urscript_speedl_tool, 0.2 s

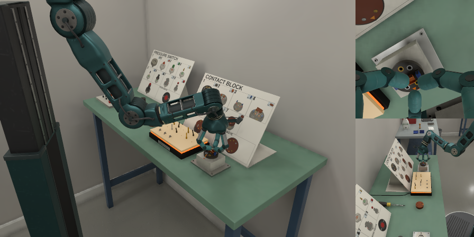R 135 570 910, 0 100 0, -38 0 -92, 15, tips 0 -17 137, 12 7 136, -15 9 136. Base. Camera 650, 0 43 90, 100 1 0

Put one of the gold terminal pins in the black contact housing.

speedl(in_tool([0.000, 0.000, 0.000, 0.00, 0.00, 0.00]), a=5)
rq_move(226)
set_thumb([0.000, 0.000, 0.000])
set_index([0.000, 0.000, 0.000])
set_middle([0.000, 0.000, 0.000])
set_base([0.000, 0.000, 0.00])
